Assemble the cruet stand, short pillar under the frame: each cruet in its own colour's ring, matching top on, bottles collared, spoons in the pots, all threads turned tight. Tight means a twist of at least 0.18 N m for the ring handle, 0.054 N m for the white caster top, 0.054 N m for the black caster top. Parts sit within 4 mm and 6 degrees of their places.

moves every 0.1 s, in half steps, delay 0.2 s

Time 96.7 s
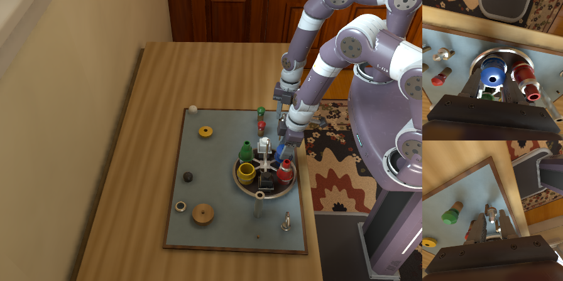C548 R556752501495598483596500472030e582630505 L552746456483599500497500400049e581625438

R502498499500500500470 L502500499500500500513
hold
hold
hold
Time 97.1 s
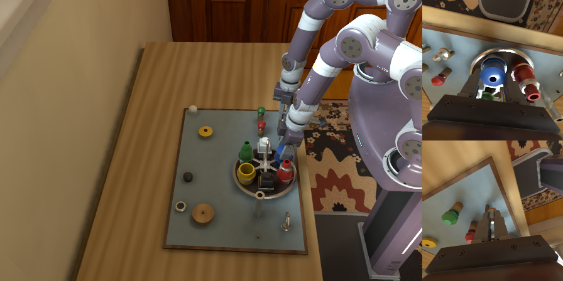C548 R556752501495598483596500472012e582630505 L552747456483599500497499400062e580625438

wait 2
R502494499 L502494499
R502488499 L502486499
R502478499 L502476499
R503470498 L502464499
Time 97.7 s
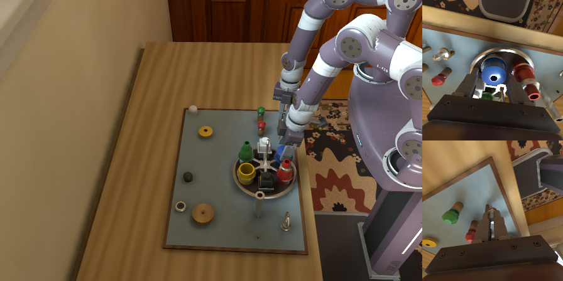C548 R556751501495598483596500472012e583629505 L552745456483599500497500400062e581624438

R503460498 L499436496
R500456497 L491410492500498500500
R501458492 L471396482500496503500
R500460484 L449398472500494503491
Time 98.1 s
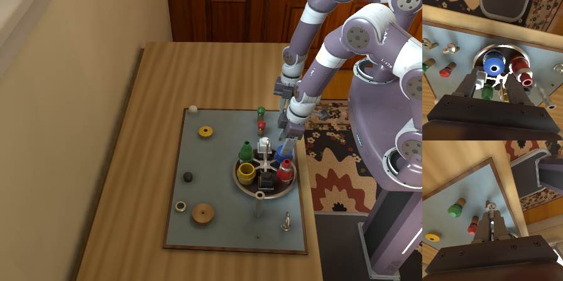C548 R556743501494598483596501472012e585622504 L551733455483598500498500400062e583614434

R499464473 L424424459500494503500
R497466461 L403454449500492503500
R496470450e500472474 L391484444498490504500e475502482
R495474443 L387504442498490507500
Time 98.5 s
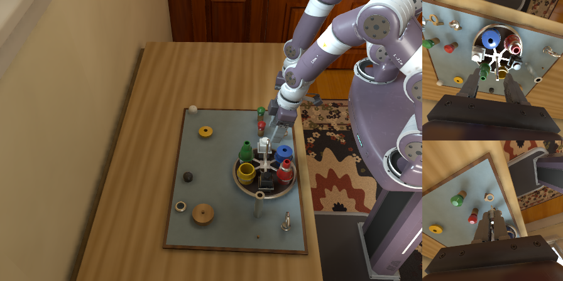C548 R556735496495599484596501472012e588616500 L536717448481598500502501400053e582605425

R494478438 L387520442498490507500
R493478437e492482468 L387526442498490507500e458528490
R494480435 L390528442499490508500
R494484435 L389530441501490507500
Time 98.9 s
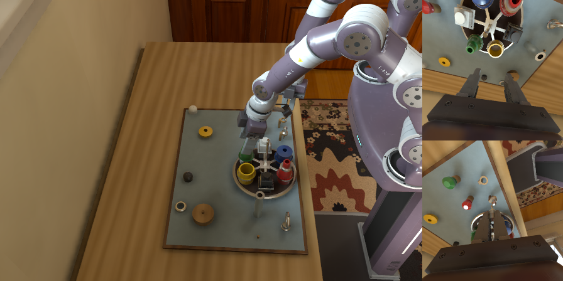C548 R554731483495599484596501472012e587611493 L513720436478597498509500400053e570613420

R494486435 L390534442501488507500
R494486435 L392536445499490508500
R494486438 L398546446496490508500
R494488441e499498486 L402558448498492507500e435588480
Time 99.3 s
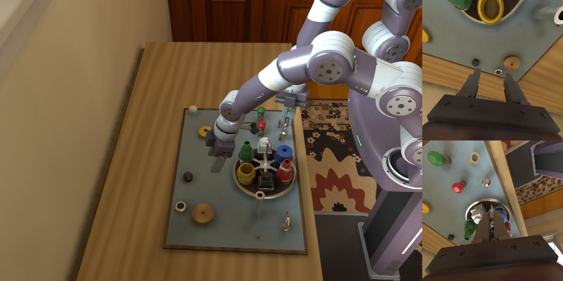C548 R553728469495599484596500472012e586609486 L490727425474597496516501401053e556626415

R496492447 L413576455498492507500
R497496454498500501500 L428590461498492507500
R497502464 L449594472
R499504473 L471588482499498506500
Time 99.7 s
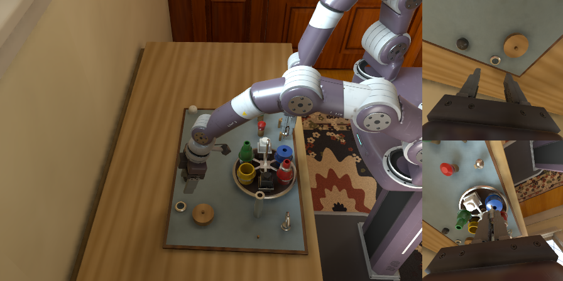C548 R552726458495599484596501472012e586608480 L471742415472596493522500403053e544647411

R500504484 L485566491
R502504493 L496542495
R502506499 L502518499
R503506500
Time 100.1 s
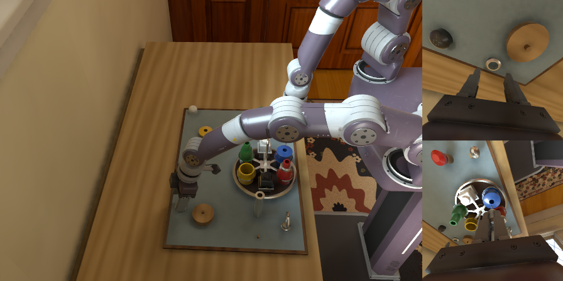C548 R552727454495598483596500472012e585610478 L467756413470595493523500403053e541662410

hold
R501500502
hold
hold
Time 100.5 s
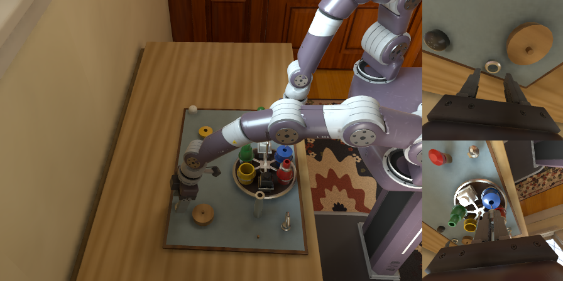C548 R552729454495598483596500472012e585610478 L467758413470595493523500403053e541663410

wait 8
R501508502 L502500499
R502518503502500499500 L502502499
R501522502 L503506500
R503522500 L501510502
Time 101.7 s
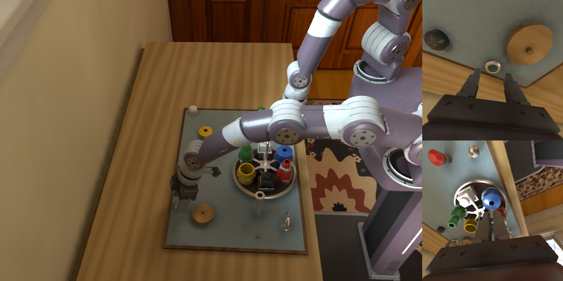C548 R552731454495598483596500472012e583612477 L467758413470595493523500403053e541663410

R503528500 L501516502
R503532500e481526492 L501518502
R501530502e482526494 L501514502
R503524500e488518494 L501512502
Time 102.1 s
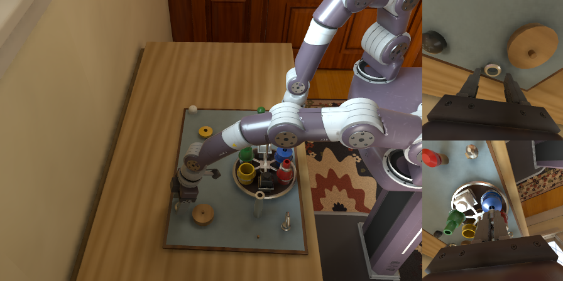C548 R552737454495599484596500472012e580617476 L467761413470595493523500403053e541667410

R503512500e492512496 L503508500
R503504500e496504498 L503502500
Re497502500
L503500500
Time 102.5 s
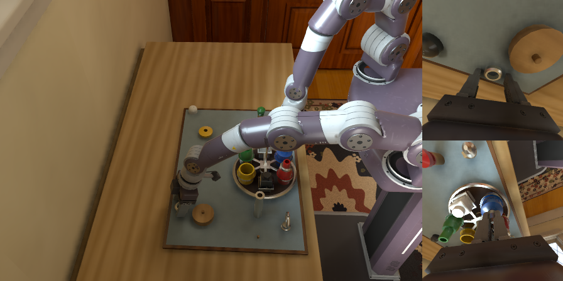C548 R552740454495599484596500472012e579619475 L467764413470595493523500403053e541669410

hold
R500498500500500500513 L503498500500500500470
hold
hold
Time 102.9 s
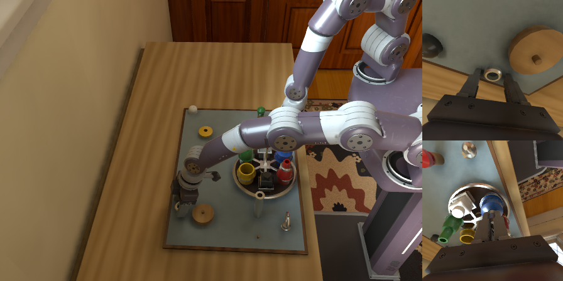C548 R552740454495599484596500472014e579619475 L467764413470595493523500403047e541669410

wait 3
R503490500 L503488500
R503480500 L503478500
R503470500 L507476505
R500464503 L516478510500502500500
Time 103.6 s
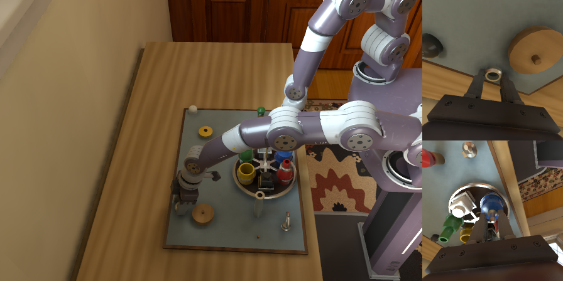C548 R551739454495599484596500472025e579618475 L467763413470595493523500403037e541667410

R490468516500504500500 L526474520500504500500
R477480532498508501500 L537470527502504499500
R457494555496516501500 L547466537502506499500
R440506576496522501524 L556462545499508498500
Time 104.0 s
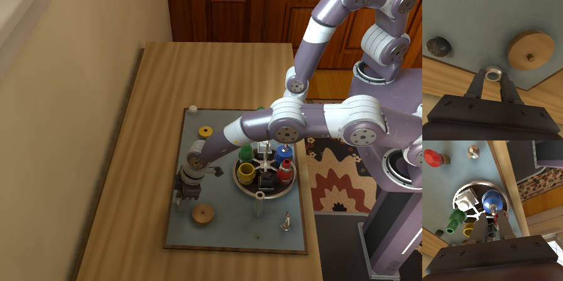C548 R550733456495599484595500470025e580613478 L471758416469595494521500402037e542658412

R429514590497524502500 L560460549499508498500
R424518594498524504500 L560462549499508498500
R421522594498526504500 L563462550502508499500
R419522591498528504500 L564462548502508499500
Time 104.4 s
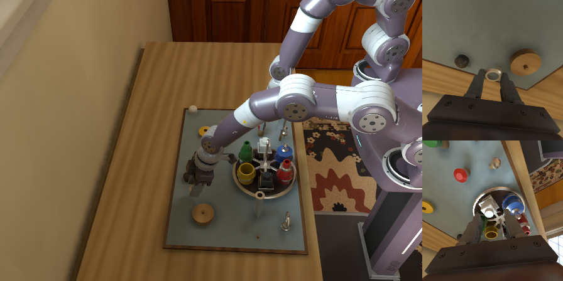C548 R536734472491598481590500456049e573618489 L482750425469595495516500401037e548644418

R415522589498528504500 L564460548500508497500
R411522584498526504500 L563462550499508498500
R404524582497526505500e474530526 L563462550500508500500e532452528
R402522576497528505500e455558543 L563464550502510499500e517472515
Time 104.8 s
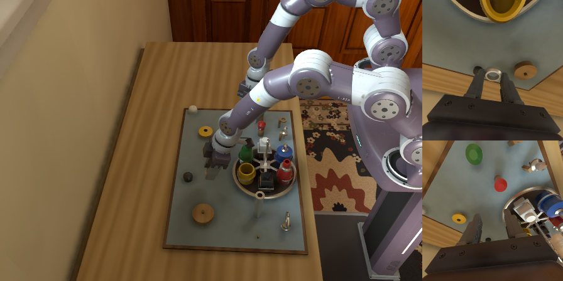C548 R518739491486597481580499440049e563626501 L494742436469595497510500401037e556633423

R397522570497528505500 L564464548500510497500e539462523
R394524566499528506500 L564466548499508498500e544462523
R393522562499526506500 L562466545500508500500e539466523
R392524560498526507500 L559472542502508499500
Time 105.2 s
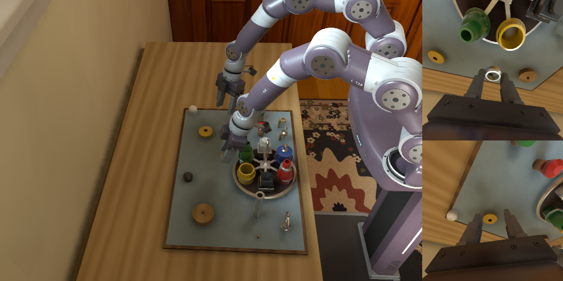C548 R497744507481596481567499425049e554640509 L507735446469595499504500400037e564624428

R404528553498524507500 L550482537500506497500
R418528545501520507500 L539490530499504498500
R444524529502514506500 L525496518500504500500
R470520514501508504500 L516502508
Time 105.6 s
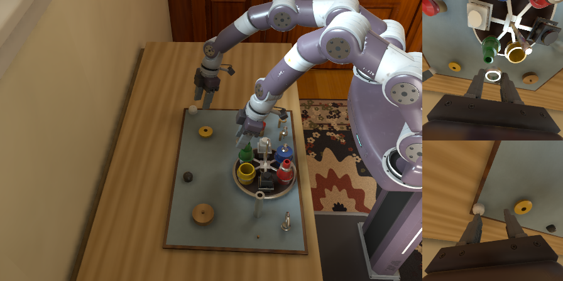C548 R476750519475595484552499415049e547660515 L518730455469595501499500400037e571619432

R487510503500504503500 L508506501
L504506499
R500498497
hold
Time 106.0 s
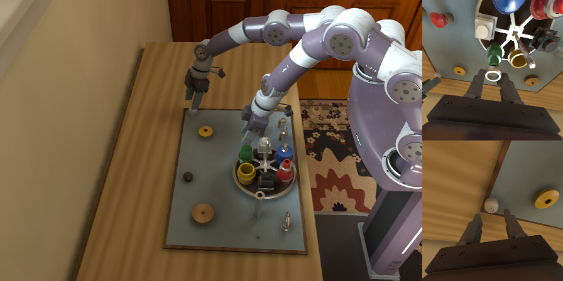C548 R469753523473595485548500412049e546667515 L520731457469595501497500400037e572620433

hold
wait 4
R502496496
hold
hold
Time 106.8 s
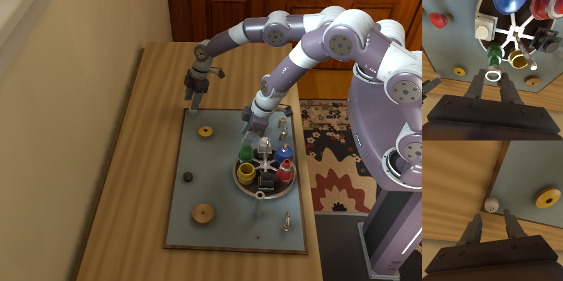C548 R469753522472595485548500412049e546667515 L520731457469595501497500400037e572620433

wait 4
R503502498 L503508498
R503508498 L503520498
R502518499 L503526498
R502526499 L503528498
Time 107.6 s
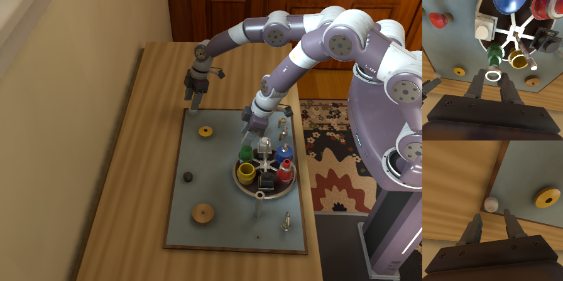C548 R469754522472595485548500412049e545668515 L520732457469595501497500400037e571621434

R504530499 L502532499
R503528498 L503536498
R503520498 L503526498
R503512498
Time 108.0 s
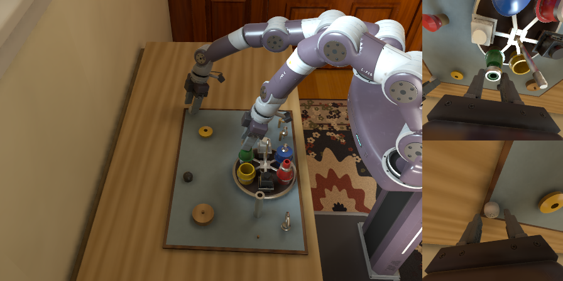C548 R469760522473595485548500412049e546675515 L520739457469595501497500400037e569627435

R502502499 L502500499
hold
hold
R503498498500500500470 L503498498500500500511
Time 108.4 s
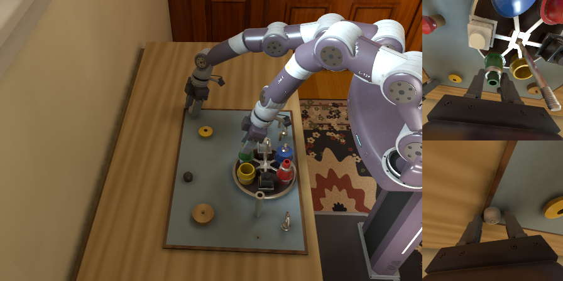C548 R469762522472595485548500412049e546677515 L520742457469595501497500400037e569628435

hold
hold
hold
hold
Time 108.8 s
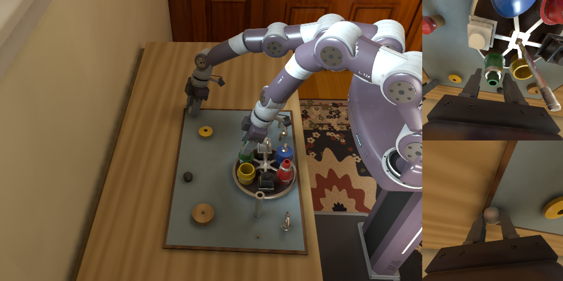C548 R469763522472595485548500412033e546677515 L520742457469595501497500400048e569628435

hold
R503486498 L502494499
R505478496500498500500 L502488499
R513474487500490500500 L502482499
R528474475500478500500 L502480499
R549468456500458500500 L493484498500498500500
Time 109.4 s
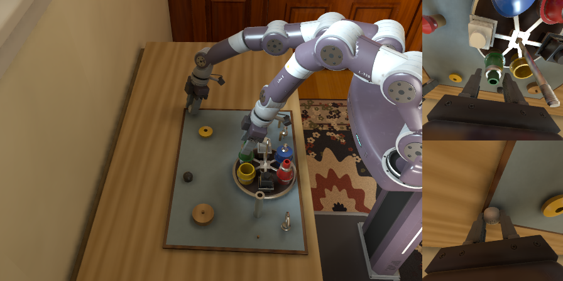C548 R470760522473595485549500413033e546673515 L520740457469595501497500400048e569626435

R568462438500442500500 L480490498500496500500
R583460424502430499500 L462500500500494500500
R590460418500422497500 L443508502500492500500
R593460415500418497500 L427516502500490500500
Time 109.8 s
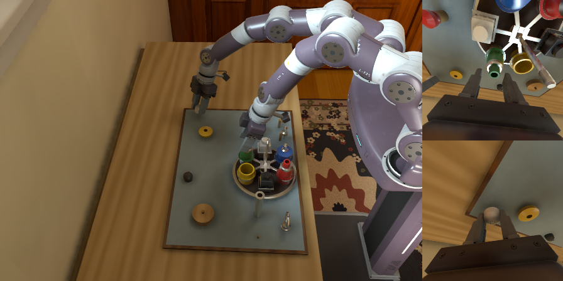C548 R480754512478595477575501433033e548655512 L517738457469595500499500400048e567626435

R592462416498420497500 L416522501501488502500
R593462418498418497500 L413524493501488502500
R596462418500418497500 L409524483500488503500
R594462420500418497500 L414522469500488503500
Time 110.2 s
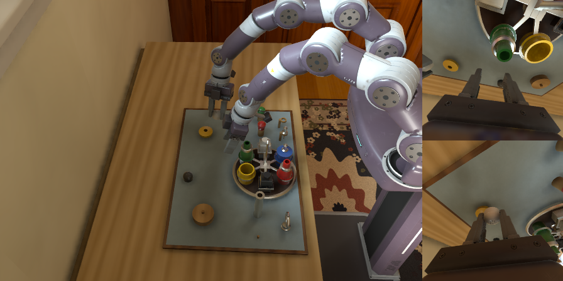C548 R500746495494595470599501485033e553641504 L501742458470595498507500400048e557637435

R594462420499418498500 L419520457501486502500
R596462421499418498500 L423520449501486502500
R594466422500418497500 L429522447500488503500
R585474430500426497500 L445524454500490503500
